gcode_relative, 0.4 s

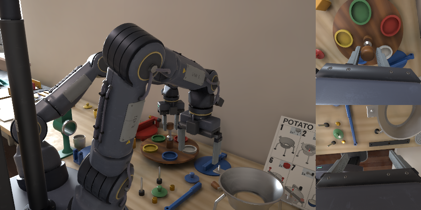R 339 -289 252, 0 0 -100, 0 -100 0, 110. L 623 43 142, 0 0 -100, 82 -57 0, 41. Base. Camera -335 -719 687, 71 62 -34, 66 -75 1

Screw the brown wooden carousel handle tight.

T2 G91 G1 X0.0 Y0.0 Z0.0 A0.0 B0.0 C0.0 S22.9
